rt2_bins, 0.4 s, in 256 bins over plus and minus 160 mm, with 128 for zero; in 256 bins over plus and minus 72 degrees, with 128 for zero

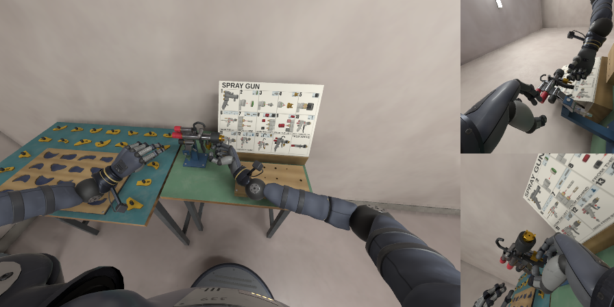R 516 136 975, 8 98 17, 100 -8 0, 8, tips 17 27 107, 18 58 108, 6 44 74, -10 40 66, -21 39 60. L 469 314 990, 89 -38 -26, 4 63 -78, 30, tips 15 -25 125, 24 -70 125, 6 -69 126, -10 -40 66, -21 -40 59. Base. Camera 129 10 1393, 67 8 -74, 12 -99 0

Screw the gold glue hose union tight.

0 117 137 128 128 128 128 249 128 132 127 128 125 127 128 128 127 128 128 127 128 128 127 128 128 128 128 128 128 177 128 128 128 128 128 128 128 128 128 128 128 128 128 128 128 128 128 128
